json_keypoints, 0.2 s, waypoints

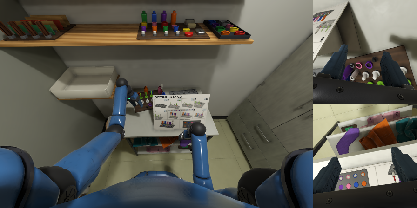R 373 -216 940, 14 0 -99, 0 100 0, 94. L 615 150 1012, -7 -35 -93, 35 87 -35, 62. Base. Head 0 52. Camera 106 1 1673, 62 0 -79, 1 -100 0
{"right": {"points": [356.6, -216.0, 1059.2, 373.1, -272.8, 940.2, 372.9, -158.8, 940.3]}, "left": {"points": [623.0, 192.4, 1123.8, 629.3, 185.7, 997.4, 600.9, 114.9, 1026.0]}, "base": [0.0, 0.0, 0.000], "head": [0.007, 0.903]}

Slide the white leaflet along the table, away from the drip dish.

{"right": {"points": [356.6, -216.1, 1059.1, 373.1, -272.9, 940.1, 372.9, -158.9, 940.2]}, "left": {"points": [626.2, 195.2, 1120.2, 630.5, 165.6, 999.7, 602.5, 115.5, 1027.9]}}
